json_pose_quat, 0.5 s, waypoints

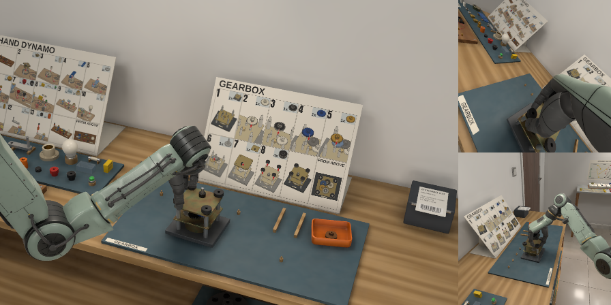R 487 -303 981, 2 0 -100, 94 34 2, 11, tips 19 35 149, 21 79 150, 8 52 90, -13 48 79. Camera -777 -712 1944, 83 19 -53, 25 -97 4
{"arm": {"position": [0.487, -0.303, 0.981], "rotation": [0.007, 0.573, 0.819, 0.008], "gripper": 0.011, "thumb": [0.019, 0.035, 0.149], "index": [0.021, 0.079, 0.150], "middle": [0.008, 0.052, 0.090], "ring": [-0.013, 0.048, 0.079]}}

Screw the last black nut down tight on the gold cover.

{"arm": {"position": [0.487, -0.302, 0.981], "rotation": [0.004, 0.617, 0.787, 0.007], "gripper": 0.000, "thumb": [0.021, 0.049, 0.145], "index": [0.023, 0.063, 0.145], "middle": [0.008, 0.052, 0.085], "ring": [-0.013, 0.048, 0.074]}}
